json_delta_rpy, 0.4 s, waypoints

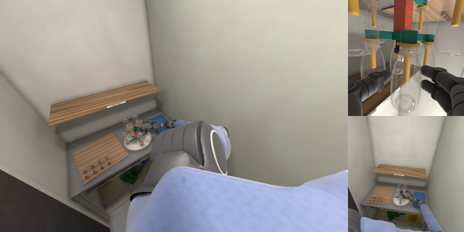R 558 -814 1001, 94 33 7, -33 94 0, 56, tips 0 -40 177, 15 37 178, -15 40 178. Base. Head -77 38. Camera 71 -96 1759, 18 -76 -62, -97 -23 0

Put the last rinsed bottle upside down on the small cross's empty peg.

{"arm": {"position": {"x": -19.5, "y": -4.5, "z": 0.0}, "rotation": {"roll": 0.4, "pitch": 0.1, "yaw": 0.0}, "grip": 0.47, "thumb": {"thumb_x": 0.0, "thumb_y": -8.9, "thumb_z": 0.0}, "index": {"index_x": 0.0, "index_y": 9.8, "index_z": 0.0}, "middle": {"middle_x": 0.0, "middle_y": 7.0, "middle_z": 0.0}}, "base": {"forward": 0.0, "left": 0.1, "turn_left": 0.0}, "head": {"pan": 0.8, "tilt": -0.2}}
